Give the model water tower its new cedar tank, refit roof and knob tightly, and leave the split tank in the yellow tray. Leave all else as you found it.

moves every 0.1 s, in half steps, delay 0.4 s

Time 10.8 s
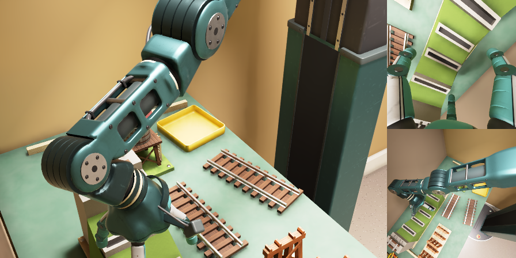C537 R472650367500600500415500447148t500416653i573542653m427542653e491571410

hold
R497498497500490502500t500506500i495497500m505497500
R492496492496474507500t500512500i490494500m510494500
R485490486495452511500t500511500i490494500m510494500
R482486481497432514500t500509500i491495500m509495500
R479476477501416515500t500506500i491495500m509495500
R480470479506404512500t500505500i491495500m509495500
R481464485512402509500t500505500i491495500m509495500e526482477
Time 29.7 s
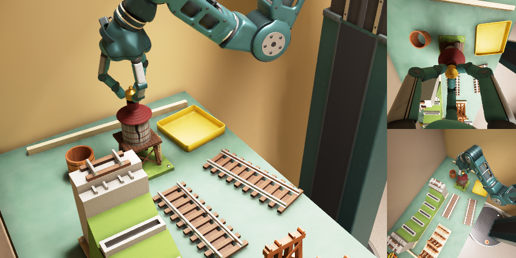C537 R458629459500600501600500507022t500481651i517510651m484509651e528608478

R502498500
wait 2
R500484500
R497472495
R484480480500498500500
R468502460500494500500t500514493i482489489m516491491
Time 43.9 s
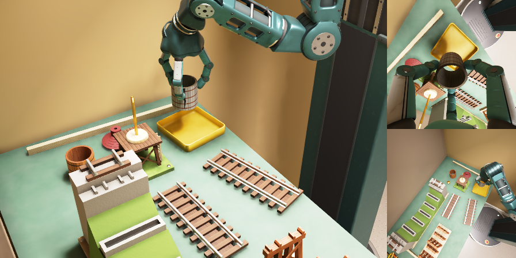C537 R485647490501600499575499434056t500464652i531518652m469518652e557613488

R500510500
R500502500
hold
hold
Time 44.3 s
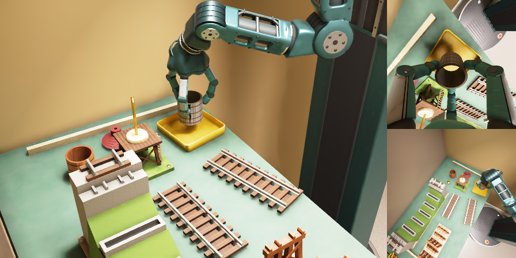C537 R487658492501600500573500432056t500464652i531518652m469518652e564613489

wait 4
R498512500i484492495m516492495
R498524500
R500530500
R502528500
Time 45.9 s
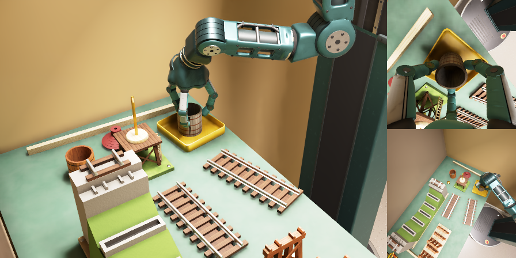C537 R487667492500600500573500432056t500463652i531518652m468518652e565613489

R500500500t500498500i501501500m499501500
R500498500t500498500i502501500m498501500
R500494500t500497500i502501500m498501500
R500480500t500492500i508505500m493504500
R500462500m493504500
R500436500500498500500t500494500
R500412500500496500500
R500398500500494498500
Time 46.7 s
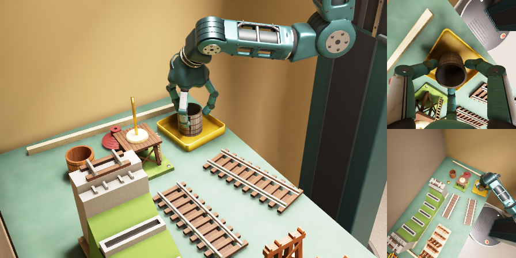C537 R487666492500600500573500432063t500460652i534520652m466520652e565613489

R498394498500492498500
R489396493500490498500
R478402487500486500500
R459424472500480500500
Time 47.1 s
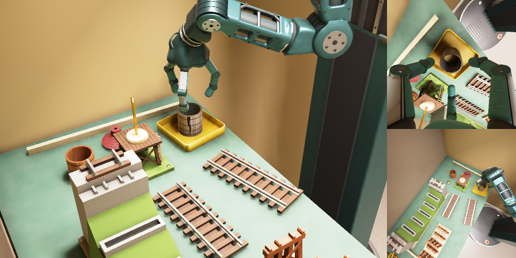C537 R487650492499600500574501433078t500453652i541524652m459523652e564613489

R438448457498476498500
R422474447498474498500
R411490441500472500500
R409498438500474500500
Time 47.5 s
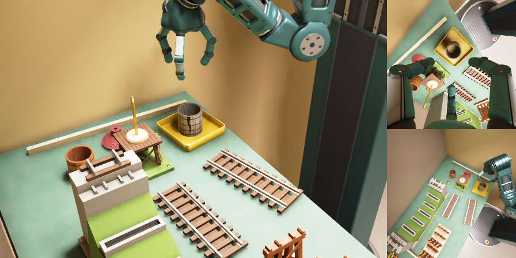C537 R484629490499600500580501440078t500453652i541524652m459523652e551613487

R409500438500478500500
R409500438500480502500
R408500438500480502500
R408500438498480502500
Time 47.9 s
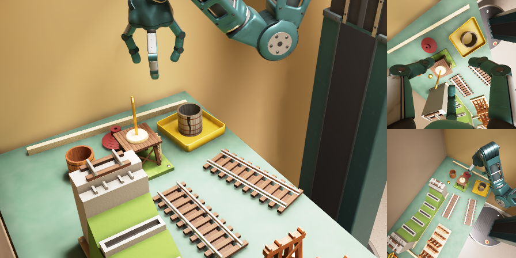C537 R467624478500600500590500457078t500453652i541524652m459524652e533610483

R409504440498482502500
R414516444500484502500
R424532448499484504500
R443558462499486504500
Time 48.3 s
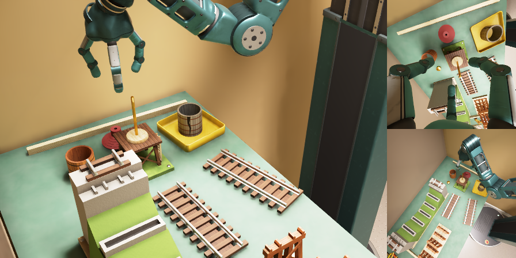C537 R447623465501600501596499472078t500453652i541524652m459524652e518604477

R462584477498488502500
R484600490498492502500
R495604497499494504500
R502594500500494502500
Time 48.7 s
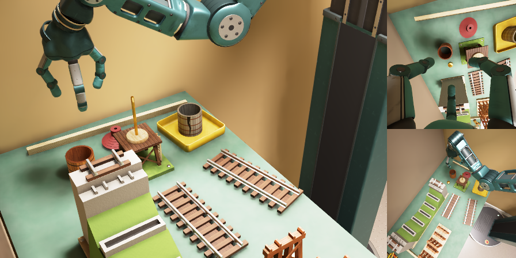C537 R430628453501600501599499484078t500452652i541524652m459524652e506595471

R503576503500494502500
R502552502
R500534500
R500516500
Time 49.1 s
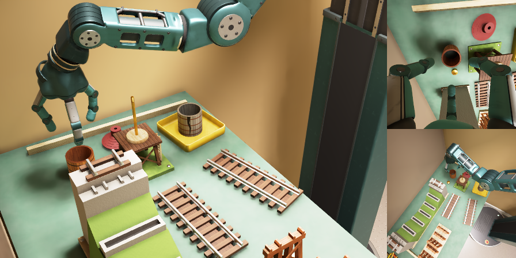C537 R426648451501600501600499491078t500452652i541524652m459524652e506595471

hold
hold
hold
R500510502
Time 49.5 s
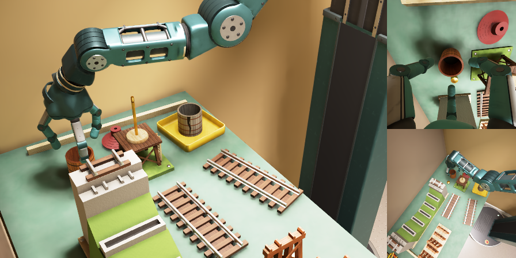C537 R427658451500600501600500493078t500452652i541524652m459524652e506596471

R498524502
R498532502
R498534500
R500528500
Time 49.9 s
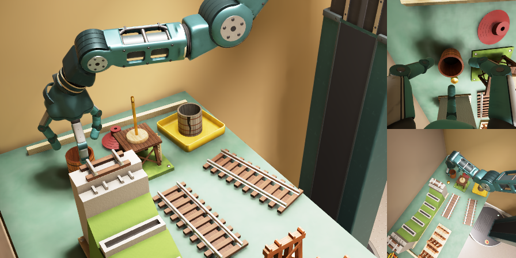C537 R427659451500600500600500493078t500452652i541524652m459524652e507596471

R502520500
R502510500
R500504500
hold
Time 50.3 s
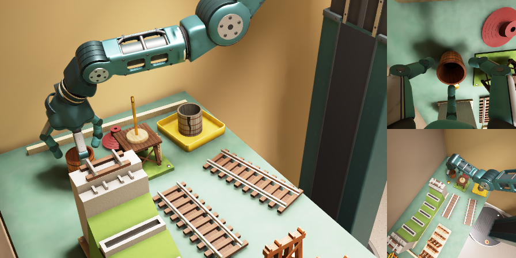C537 R426666452500600500600500492078t500452652i541524652m459524652e505595471

hold
Rt500503500i498499500m502499500
Rt500508500i493496500m507496500
Rt500501500i499499500m501499500
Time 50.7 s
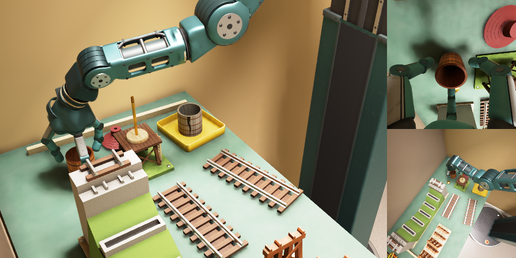C537 R426668452500600500600500493078t500452652i541524652m459524652e505594471

Rt500509499i488493498m512493498
Rt500502500i499499500m501499500
Rt500504501i496498501m504498501
Rt500501501i500500501m500500501
Rt500514497i482490495m518490495
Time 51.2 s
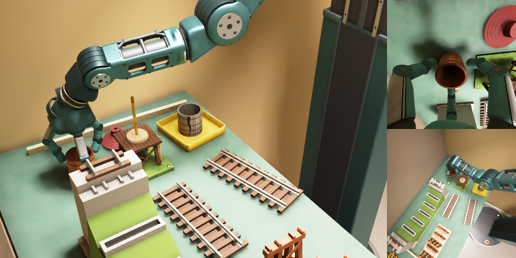C537 R426668452500600500600500493070t500457652i538522652m463521652e505594471

Rt500528490i467481484m533481484
Rt500504499i496497499m504497499
R500496500t500513496i485491495m515491495
R500480500t500519494i478487491m523487491
R500458500t500517495i481489493m520488493
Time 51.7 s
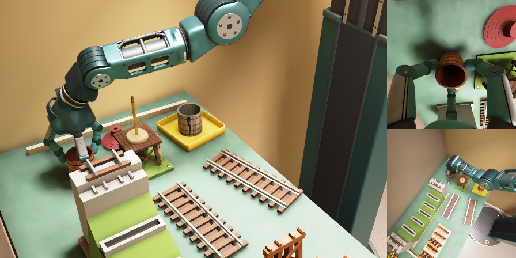C537 R426668452500600500600500493057t500462653i532518652m468518652e505594471

R500428500500502500500t500514496i483490494m517490494
R500404500t500512496i486492495m515491495
R502392500500504500500t500511497i488493496m513492496
R506388501500504498500t500510498i489493497m512493497
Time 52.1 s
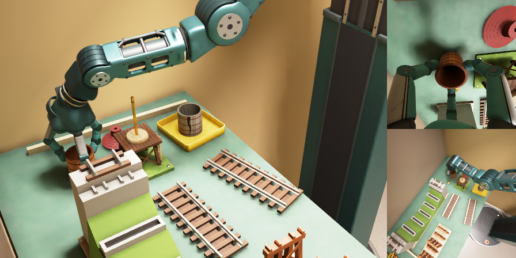C537 R426666452500600500600500492055t500463652i531518652m469518652e505595471

R521392505500504498500
R541398509500504498500i489494497m511493497
R566416515500506498500t500509497i490494497
R584430519t500508498i491495498m509494497
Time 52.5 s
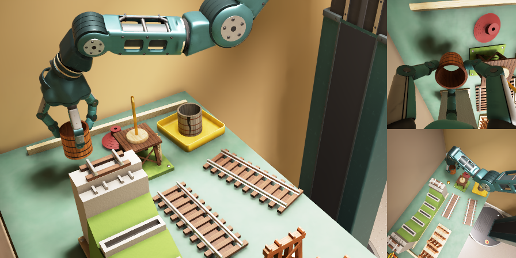C537 R427647452499600500600501491056t500463652i531518652m469518652e507596471

R596444522500504498500t500507498i492495498m508495497
R596454522m508495497
R579472520500502498500m509495497
R556492515500502498500t500508498i491495497m510494497
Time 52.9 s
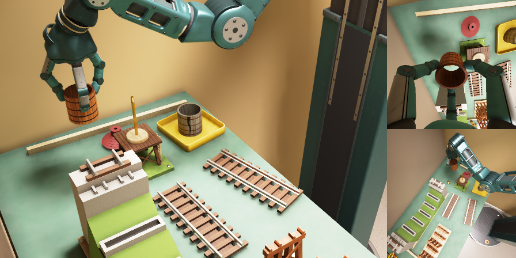C537 R435626454499600500599501487056t500463652i531518652m469518652e509597471

R531510507t500509498i490494497m511493497
R512518503500502498500i489494497m511493497
R502514500500502498500m511493497
Rm511493497
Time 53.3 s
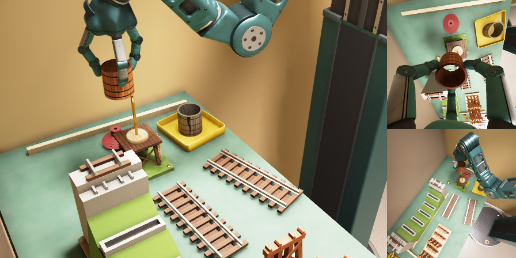C537 R454616458499600500599501485056t500463652i531518652m468518652e517603473

hold
hold
R500520500
R500544500i491495497m510494497
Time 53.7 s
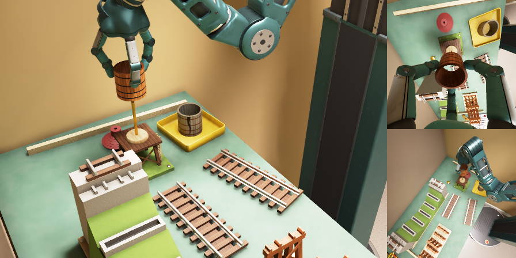C537 R458618459500600500599500484056t500463652i531518652m469518652e521605474

R500568500
R500582500
R502584500
R502576500
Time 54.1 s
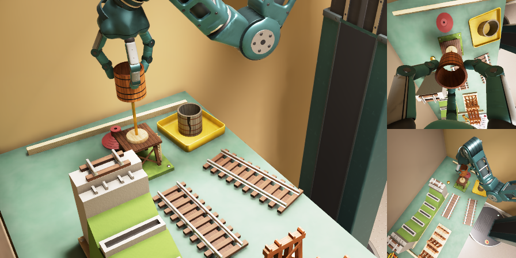C537 R458620459500600500599500484056t500463652i531518652m469518652e522605475

R500556500
R500540500
R498526500
R500520500
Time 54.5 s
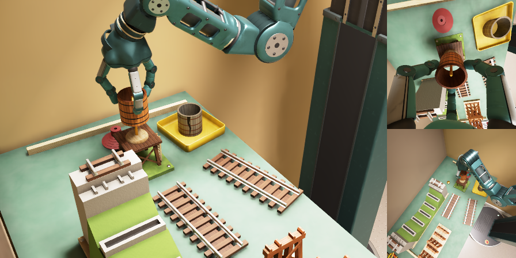C537 R458636459501600500599499484056t500463652i531518652m469518652e530609478

R500510500
hold
R500502500i490494497m511493497
hold
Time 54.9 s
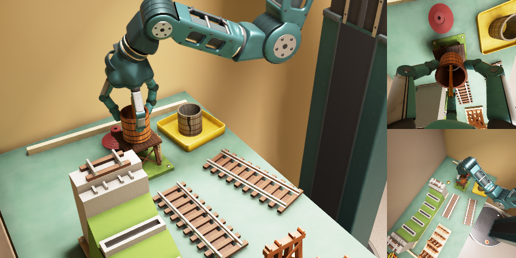C537 R458646459500600500599500484056t500463652i531518652m469518652e533610479

Rt500507498i492495498m508494498
R500500500t500502499i497498499m503498499
Rt500499500i501500500m499500500
Rt500499500i501501500m499501500
Rt500498500i502501500m498501500
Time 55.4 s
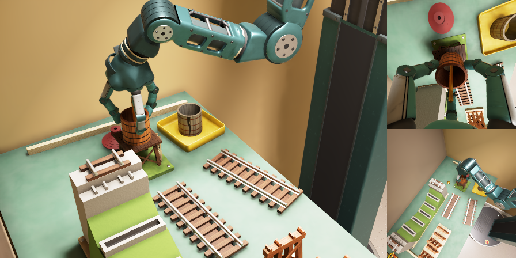C537 R458647459500600500599500484057t500462652i532518652m468518652e534610479

R500498500t500498500i502501500m498501500
R500494500t500494500i505503500m495503500
R500478500t500495500
R500462500t500497500
R500440500t500499500
R500426500
R497418503500504500500
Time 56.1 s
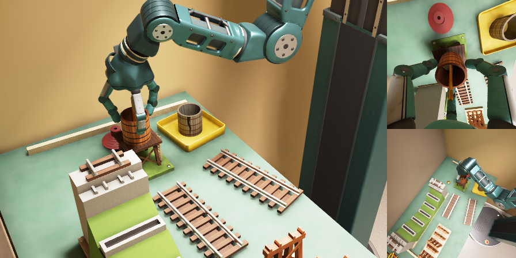C537 R458646459500600500599500484066t500458652i535520652m464521652e534610479

R494424509500510500500
R479454528500520498500
R463486547500530498500
R454508559500536500500
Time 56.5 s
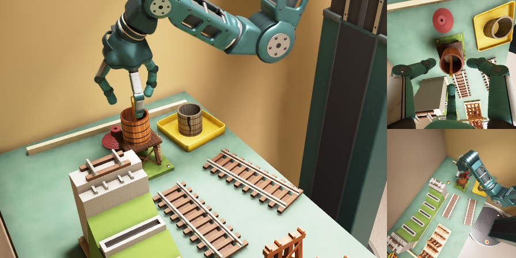C537 R458633459500600500599500483071t500456652i538522652m462522652e530609478

R453520563502536500500
R455534562502536500500
R459548554500534500500
R468570540500532500500
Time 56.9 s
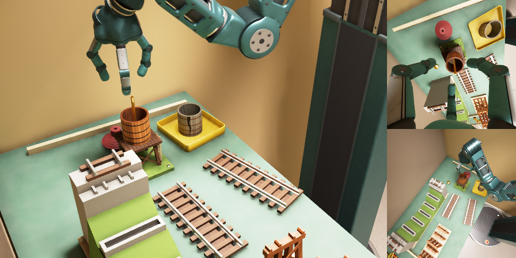C537 R453625466500600500594500467071t500456652i538522652m462522652e521605477

R480588526502530502500
R491598514502526502500
R497598503502520502500
R500586498500516500500
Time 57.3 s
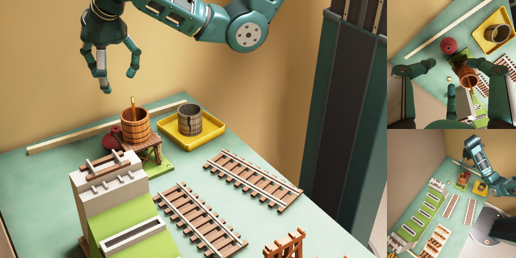C537 R443633479501600499582499443071t500456652i538522652m462522652e516603480

R500570498500512500500
R500548500500508502500
R502530500500506502500
R502516500
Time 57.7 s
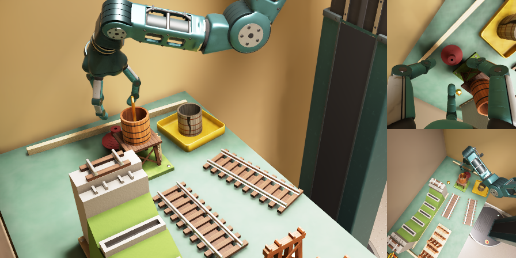C537 R441654481500600500571500429071t500456652i538522652m462522652e518604481

hold
hold
hold
R500514500502508500500t500505500i496498500m504497500
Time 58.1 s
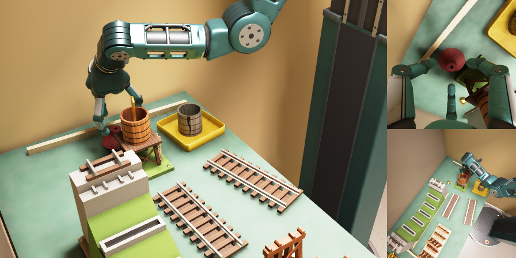C537 R442663481500600500566500425071t500456652i538522652m462522652e518604481

R502528498502514500500t500511500i491495500m509495500
R502530498500510500500t500512500i490494500m510494500
R502524500t500503500i496498500m504498500
R502514500t500514496i483490494m518490494
Rt500503500i498499500m503499500
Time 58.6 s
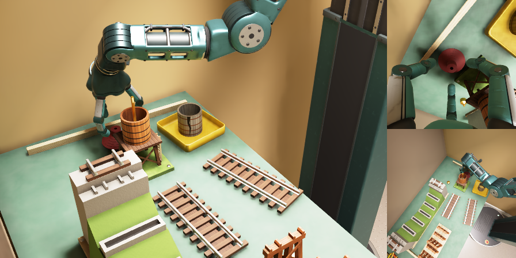C537 R442665481500600500565500424070t500457652i537522652m463522652e518604481

R500500500t500509498i490494497m510494497
Rt500496502i505503503m494503503
Rt500499501i502501502m499501502
Rt500504501i498499502m502499502
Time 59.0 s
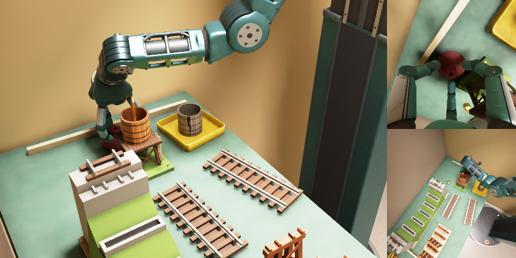C537 R442670481500600500561500421047t500467652i527516651m473516651e517604480

Rt500508501i494497501m506497501
Rt500508497i490494496m510494496
Rt500501500i499500500m501499500
Rt500503501i497498501m503498501
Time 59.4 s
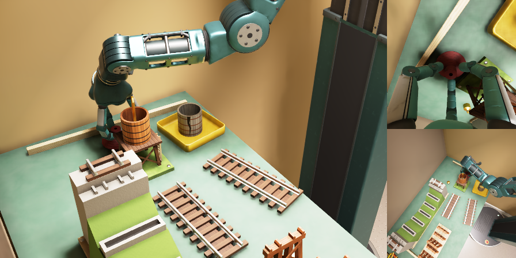C537 R442670481500600500561500421039t500471652i524514651m476514652e517604480

Rt500509497i490494496m511494495
Rt500519491i477487487m523487486
Rt500523487i472484480m529483479
Rt500518491i478487486m522487486
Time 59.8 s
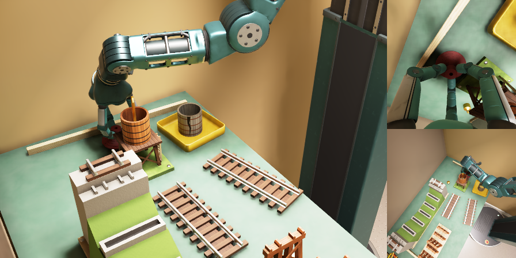C537 R442670481500600500561500421024t500479651i517510650m483510651e517604480

R500498500t500515493i482490489m519489489
R500480500t500514493i483490490m518490490
R500458500t500513494i484491491m517490491
R500432500
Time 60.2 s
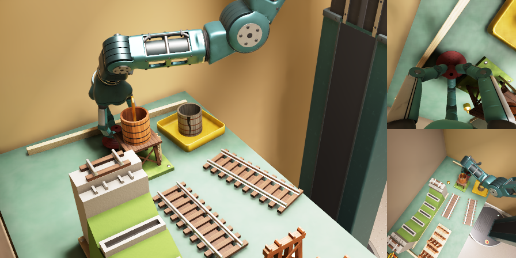C537 R442670481500600500561500421019t500482651i515509651m485509651e517604480

R500408500i485491492m516490491
R500394500i484491491m517490490
R500390498500498498500t500515493i482490490m519489489
R506392491500496498500t500516492i481489488m520488487
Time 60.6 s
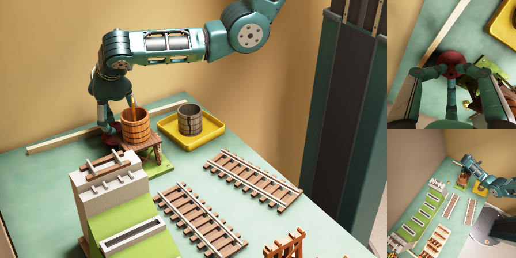C537 R442666481500600500561500421019t500482651i515509651m485509651e518604480

R512394482500494500500i480488488m521488487
R527406463500488500500
R542422444500482498500i481489488m520488487
R551438428500478498500
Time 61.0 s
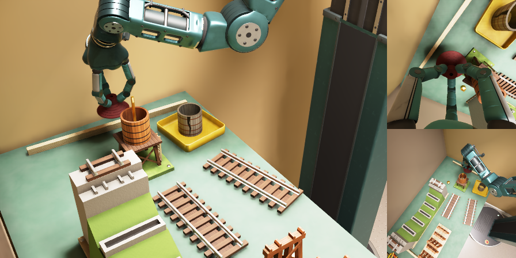C537 R442644481500600500562500421019t500482651i515509651m485509651e516603480

R554456424500476498500
R547478437500478498500
R533496454498484498500
R518512475498492500500t500513494i484491491m517490490
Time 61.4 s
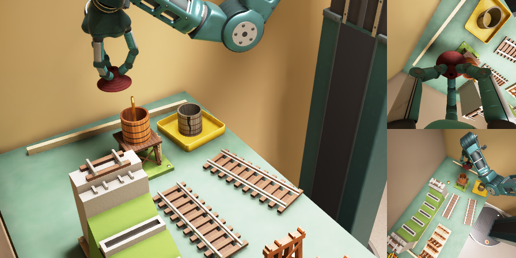C537 R448624474499600500568501427019t500482651i515509651m485509651e514601476

R506520491500496500500t500510495i488493493m513492493
R500514498m513492493
Rm513492493
R500500500498500500500t500511495i487492493m514491492
